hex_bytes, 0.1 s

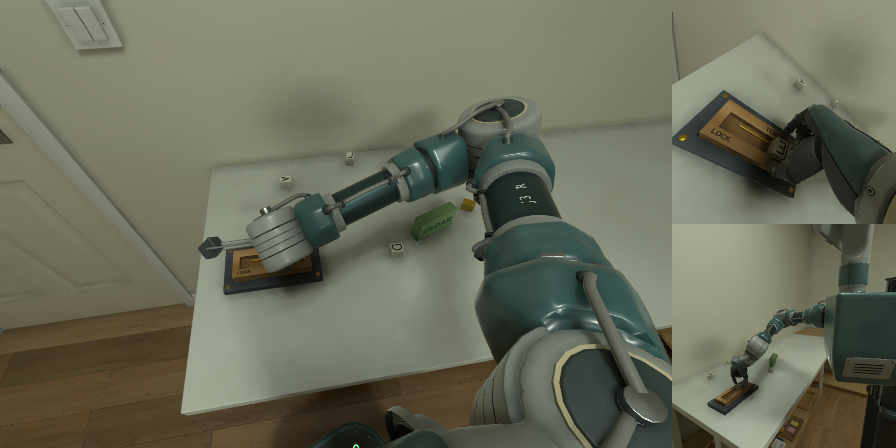R -103 529 344, 1 100 2, -15 -2 99, 29, tips 15 15 124, 15 75 126, 7 44 67, -10 42 58, -22 40 52. Base. Head -29 52. Camera 576, 0 79 62, 100 0 0

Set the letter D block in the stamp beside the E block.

7E18117808038027C7A3D7FF82A8028008008007FA8058198007F781A8027F781E800800800800800
